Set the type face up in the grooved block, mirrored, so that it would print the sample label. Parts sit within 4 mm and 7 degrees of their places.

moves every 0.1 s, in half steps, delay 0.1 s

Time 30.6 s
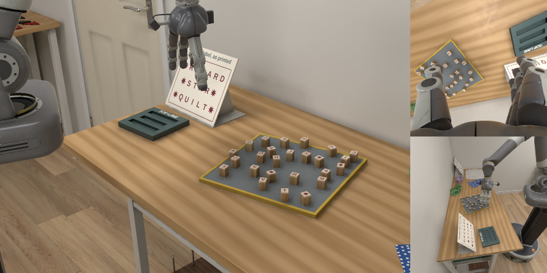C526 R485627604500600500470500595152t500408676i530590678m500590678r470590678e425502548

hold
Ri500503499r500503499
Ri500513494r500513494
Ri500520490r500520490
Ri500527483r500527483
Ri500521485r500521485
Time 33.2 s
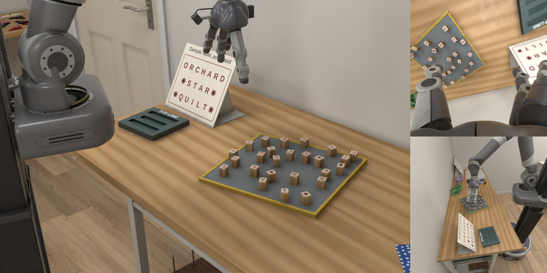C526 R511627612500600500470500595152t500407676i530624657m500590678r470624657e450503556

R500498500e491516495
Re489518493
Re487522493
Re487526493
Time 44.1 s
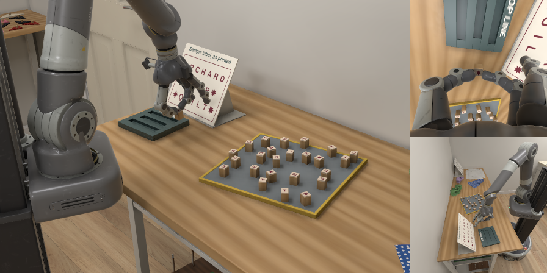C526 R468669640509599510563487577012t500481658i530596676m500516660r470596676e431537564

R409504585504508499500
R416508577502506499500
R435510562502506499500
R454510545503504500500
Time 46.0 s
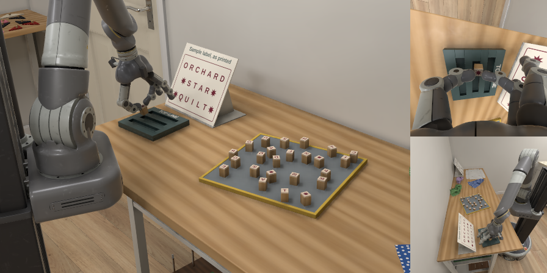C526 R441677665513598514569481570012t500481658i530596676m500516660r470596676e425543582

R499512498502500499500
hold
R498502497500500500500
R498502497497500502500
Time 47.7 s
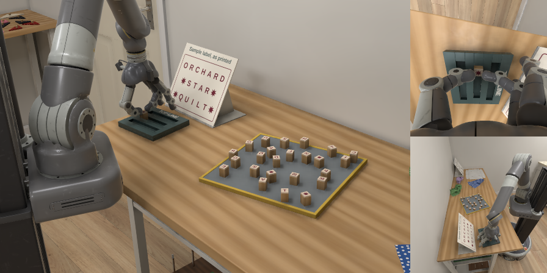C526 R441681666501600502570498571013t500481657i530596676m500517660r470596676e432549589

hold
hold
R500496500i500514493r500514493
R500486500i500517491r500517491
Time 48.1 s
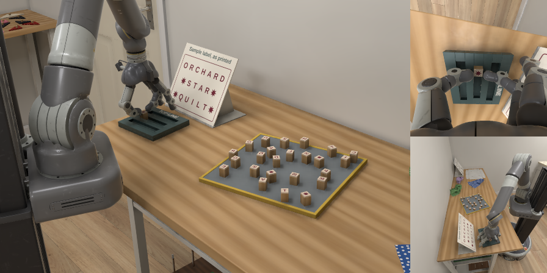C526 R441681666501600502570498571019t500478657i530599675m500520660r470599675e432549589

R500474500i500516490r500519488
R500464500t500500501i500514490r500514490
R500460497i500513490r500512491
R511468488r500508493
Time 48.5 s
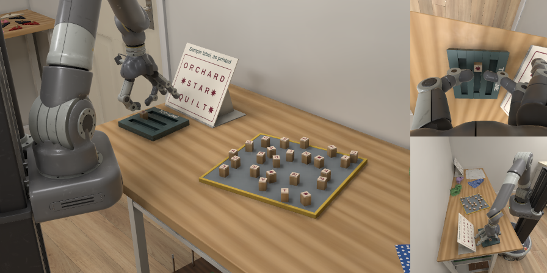C526 R441675666501600502570498571019t500477658i530617663m500520660r470618663e432547586

R524480476499498498500i500505496
R545486454499496498500i500502498r500502498
R563488434500494500500
R576490419500494500500
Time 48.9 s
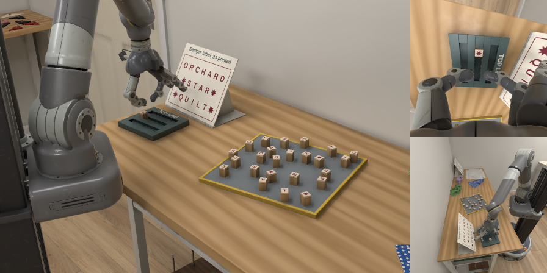C526 R450670656502600502568497573019t500477658i530623659m500520660r470624657e432542577

R582494414500492500500i500503497
R582498411500492500500
R582500411500494500500
R582500411499494498500
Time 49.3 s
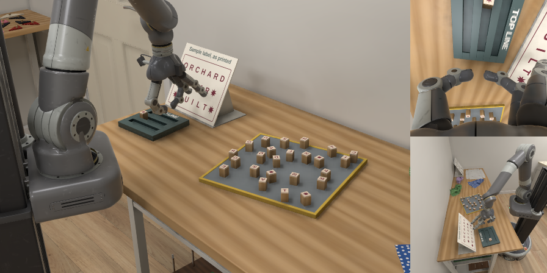C526 R468669636502600503564497577019t500477658i530622660m500520660r470624657e434538565

R584500413499492498500
R584500413500492500500
R585500411500494500500i500504496
R585500411499494498500
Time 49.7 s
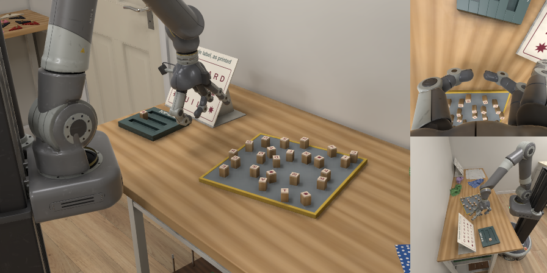C526 R487669617502600504559496581019t500477658i530622660m500520660r470624657e437536557

R584500413499492498500
R579502416499492498500i500503497
R573504421499494498500
R557508439
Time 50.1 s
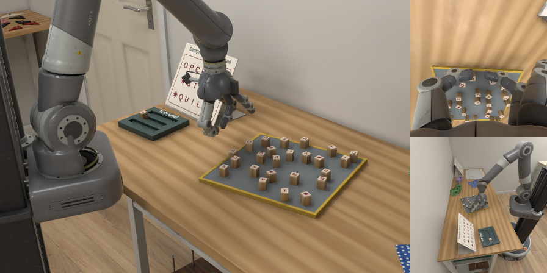C526 R503669600502600504555496584019t500477658i530621660m500520660r470624657e440536553

R539512459500498500500
R522514477i500503497
R510514490
R503508498499500498500
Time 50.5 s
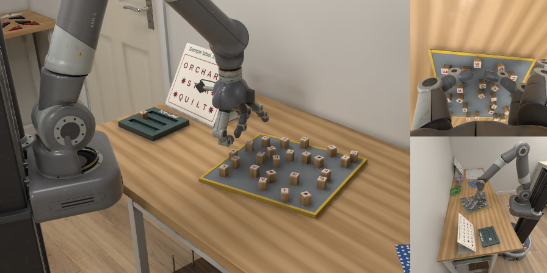C526 R510672592502600504553496584019t500477658i530620661m500520660r470624657e445537552

Ri500503497
hold
Ri500503497
R500502500i500503497
R497518502500498500500i500503497
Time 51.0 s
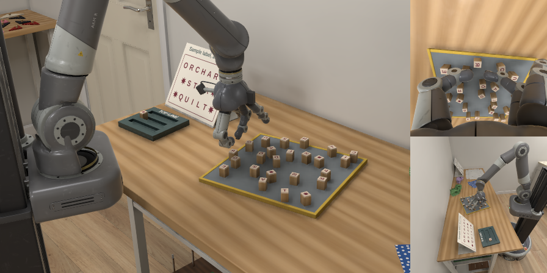C526 R511673592502600504553496584019t500477658i530618662m500520660r470624657e445538552

R494534502i500503497e514508517
R494536502i500503497
R497524502i500504496
R500514500
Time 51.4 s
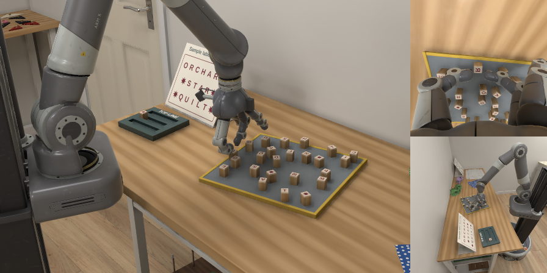C526 R510679592502600503553496585019t500477658i530616665m500520660r470624657e449539555

R500508500t500504500i500509492m500496500
Rt500505500m500495500
Rt500505500
Rt500504500m500495500
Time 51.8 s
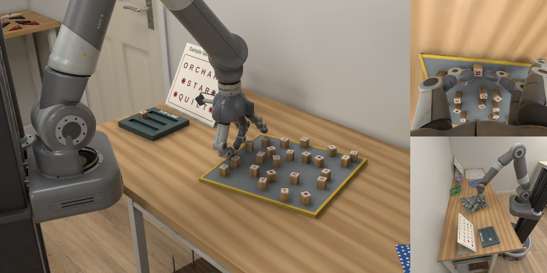C526 R510681592502600504553496585014t500480658i530618663m500517660r470624657e449540556

Rt500499499m500499499
Rt500501498i500503497m500496498r500497503
Rt500503497i500499501m500493496r500493506
Ri500495504r500493506
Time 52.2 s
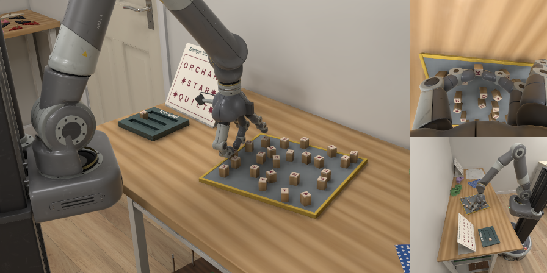C526 R510681592502600504553496585012t500480658i530619662m500516660r470624657e449540556

R500498500t500505498i500494505m500492497r500492506
R500490500i500493505r500492506
R500478500i500494504r500492506
R500462500t500505497r500492505
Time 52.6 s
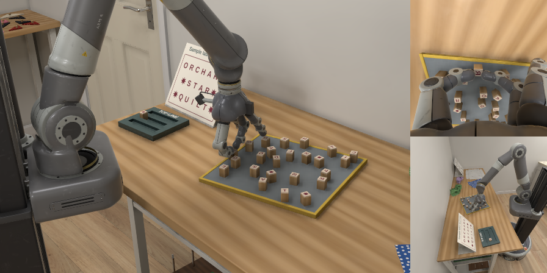C526 R509679592502600504553496585011t500480658i530610669m500516660r470613666e448539555

R498454501r500492505
R490462510i500502498r500492505
R477478526502502499500r500492505
R453486550502506499500
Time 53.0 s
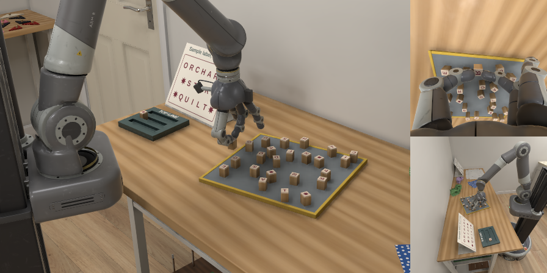C526 R509671593502600504553495585011t500480658i530604673m500516660r470605672e443537553

R431486573502508499500
R416490587503508498500
R410498592503508498500
R411500594504508499500
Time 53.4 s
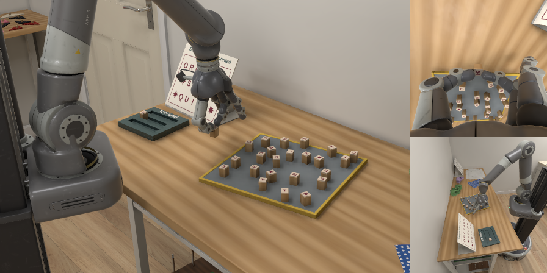C526 R492668611505600506558493581011t500480658i530602674m500516660r470599675e435535555

R410500595506508498500
R410500595506508498500
R407500595504508499500
R408500596504508499500
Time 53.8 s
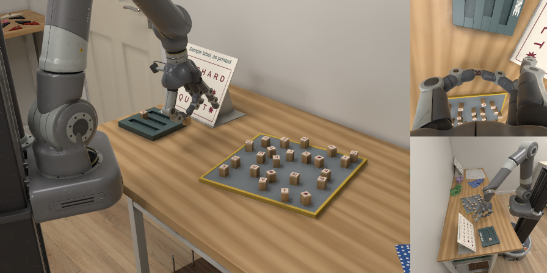C526 R472668632507599508563489577011t500480658i530602674m500516660r470599675e431536561

R410500595505508496500
R413500590505508496500
R420502582504508499500
R439506564504506499500
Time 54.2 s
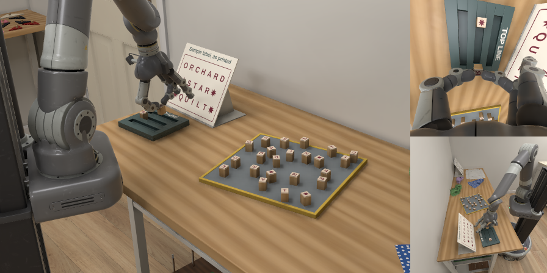C526 R455669651510599510567486573011t500481658i530602674m500516660r470599675e429538569

R457512545504504499500
R476514524
R490514510
R500508503
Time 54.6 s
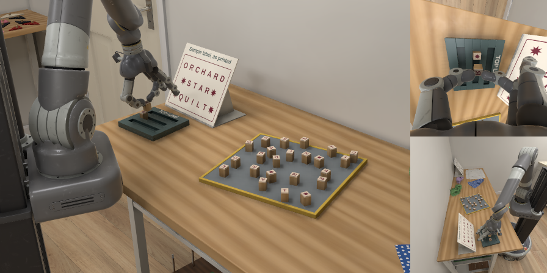C526 R444671662511599511569484570011t500481658i530602674m500516660r470599675e428542578

hold
hold
hold
hold
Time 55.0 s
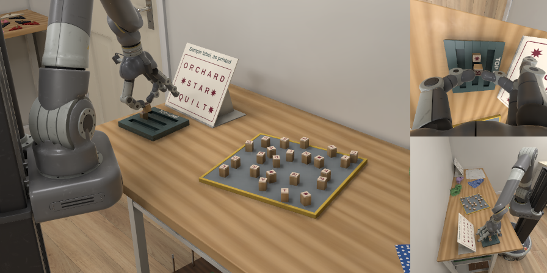C526 R444672662511599512569484570011t500481658i530602674m500516660r470599675e428542578

R499514498503500495500
R498528497507500492500
R496528498506500495500
R499520498
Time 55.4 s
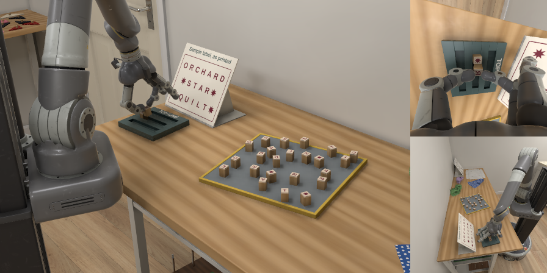C526 R444676662514598514569480570011t500481658i530602674m500516660r470599675e427542579

R499512498
R497506500
R498502497
R499502498498500501500
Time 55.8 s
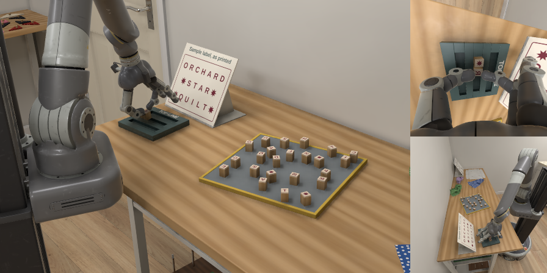C526 R444678662515598515569479570011t500481658i530602674m500516660r470599675e426543580

R501504502491500507500
R504508505486500514500
R506510508484500515500t500505498m500492496r500500499
R503508507486500514500
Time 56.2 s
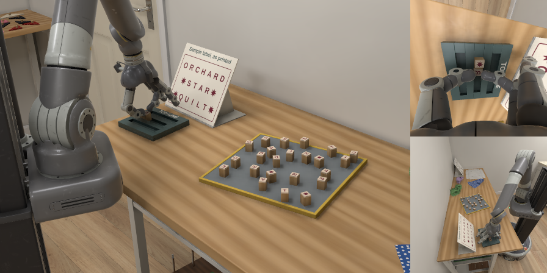C526 R444680662507600506570491571011t500481658i530602674m500515660r470599675e431546584

R502504506492500509500m500491495r500499500
R501502502r500496501
hold
hold
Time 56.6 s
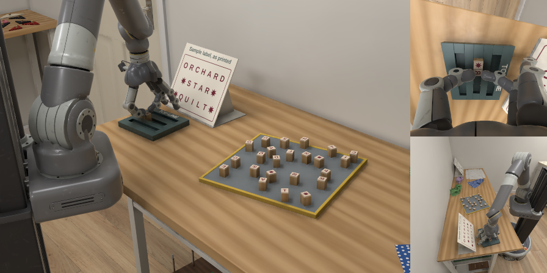C526 R444680663502600502570497571011t500481658i530602674m500515660r470595676e434547586

Rt500503499i500503498m500495498r500501500
Rt500500501i500501500m500499500r500503499
Rt500498500m500502500
Rt500497500m500503500
Rt500495500m500505500
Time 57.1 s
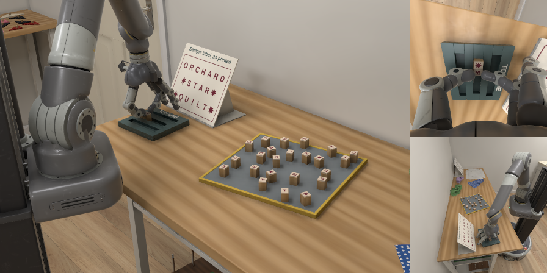C526 R444680663502600502570496571012t500480658i530602674m500516660r470597675e434547586

Rr500502499
Ri500504498m500503500r500505498
Rt500499500i500512492r500513493
R500494500t500501500r500519489
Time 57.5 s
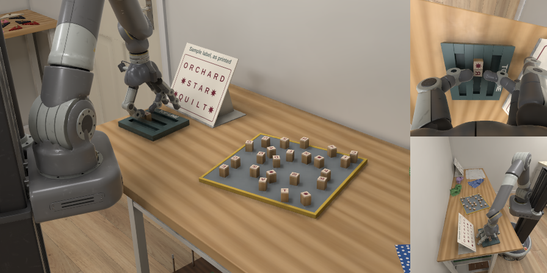C526 R444681663503600503570496571021t500476658i530607671m500521661r470603672e434548586

R500482500i500514489r500516489
R500468500i500509493r500512490
R502458499r500505496
R505464493498502501500i500506495r500508493
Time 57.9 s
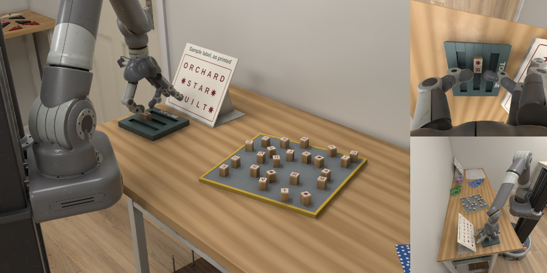C526 R444676663503600503570496571020t500477658i530615665m500521661r470616664e433546584

R515476483
R532486464500506500500i500505496
R552488440500510500500i500505496r500505496
R571490423498512501500i500505496
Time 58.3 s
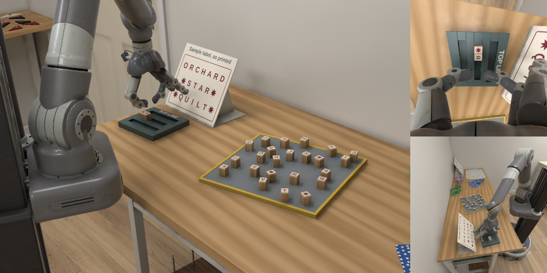C526 R449671657503600503573496569020t500477658i530618663m500521661r470620661e433543579

R582492414498512501500i500505495
R585496411500514500500i500504496
R587498413500514500500i500504496
R589500416497514500500i500503497
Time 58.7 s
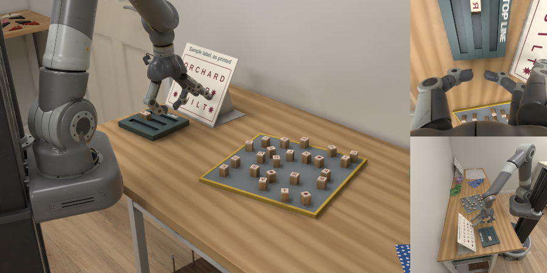C526 R467669638502600503579497561020t500477658i530620661m500521661r470624657e434538567

R593500421497514500500
R595500424498514501500
R597500425498514501500i500503497
R600500430499514498500i500503497
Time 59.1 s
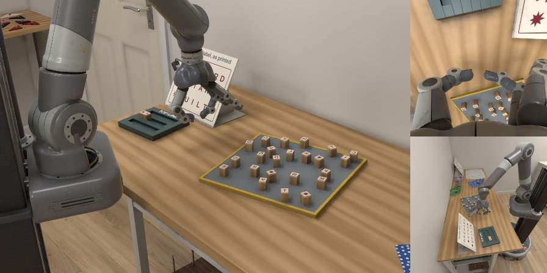C526 R488669620501600502585498552020t500477658i530619662m500521661r470625657e438537561

R604500435499514498500i500503497
R607500438499514498500i500503497
R608500439500514500500
R606500443500514500500i500505496
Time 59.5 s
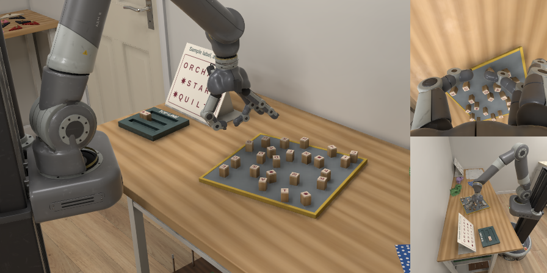C526 R511669605502600501590498543020t500477658i530616664m500521661r470625657e445539559

R601504447499514498500
R586508457499510498500i500506495
R565510469499508498500i500505496
R541512480i500504496
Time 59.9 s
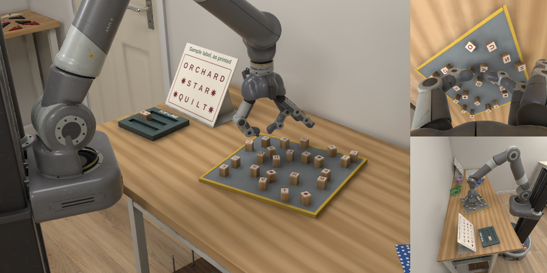C526 R532670595501600501594499535020t500477658i530621661m500521661r470625657e457544559

R518514491
R507510497502502499500
hold
hold
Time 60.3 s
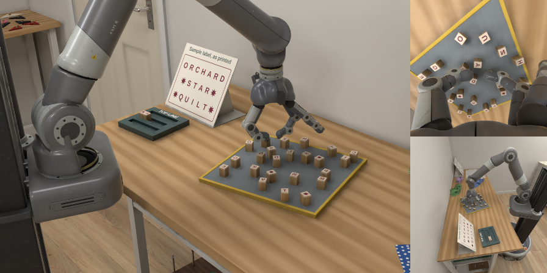C526 R536673593501600501595498532020t500477658i530624657m500521661r470625657e461546559

hold
hold
hold
R498518501
R498536504
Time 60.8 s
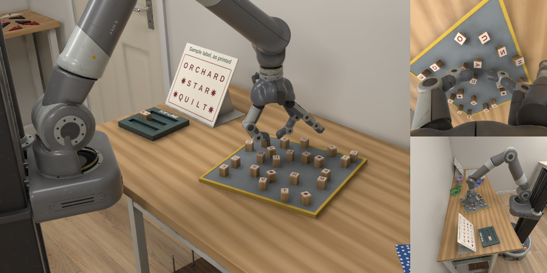C526 R536673593502600501595498532020t500477658i530624657m500521661r470625657e461546559

R498536504
R500524503
R498514501
R500508500t500504500m500495500
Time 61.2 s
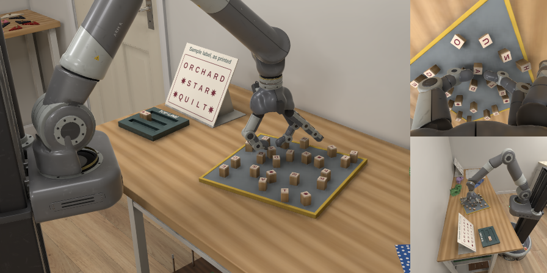C526 R536680593502600501595498532020t500477658i530624657m500521661r470625657e465549561

R500502500t500505500m500494500
hold
Rt500504500m500494500
Rt500500499m500497498
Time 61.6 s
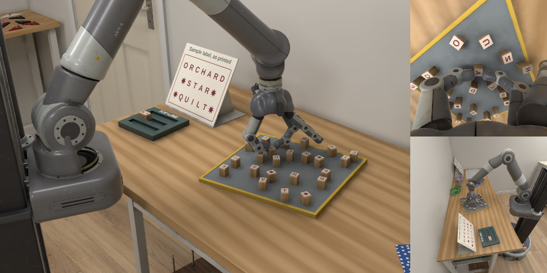C526 R536681594502600501595498532012t500481658i530624657m500517661r470625657e465549561

Rt500501498i500497503m500495497r500497502
Rt500503497i500493506m500492495r500493506
Rt500504497i500493506r500493506
R500498500t500506497i500492506m500492496r500492506
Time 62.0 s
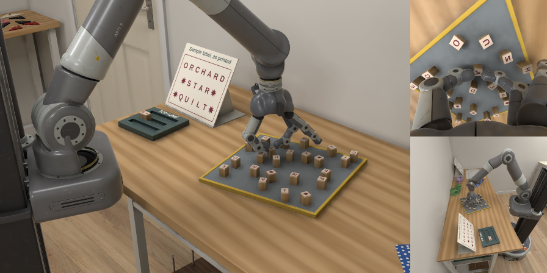C526 R536681594502600501595498532011t500480658i530619662m500515660r470619662e465549561

R500490500i500492506r500492506
R500478500i500492506r500492506
R499462498500500497500i500492505r500492505
R497454500501500494500i500492505r500492505
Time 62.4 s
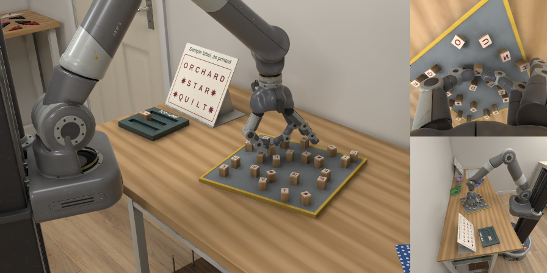C526 R536677594502600501595498532011t500480658i530611668m500515660r470611668e463548561

R485464507i500492505m500492497r500493504
R466478515500496500500i500492505r500492504
R437486530500492500500
R408488542500488497500m500492496r500494503
